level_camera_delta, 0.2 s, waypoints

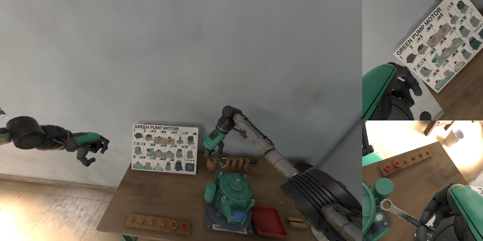R 153 483 423, 20 98 3, -93 20 -32, 0, tips 17 35 107, 19 54 108, 6 44 65, -10 42 58, -22 41 53. L -305 385 334, 0 100 0, -32 0 -95, 15, tips 17 -26 106, 18 -68 108, 6 -44 74, -10 -40 66, -21 -39 59. Base. Camera 756, 0 55 83, 100 0 0

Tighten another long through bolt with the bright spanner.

R492519509500487501501t500505497i500496498m500500500r500500500l500500500 L500500500500500500501t500500501i500500500m500500500r500500500l500500500 B500500500
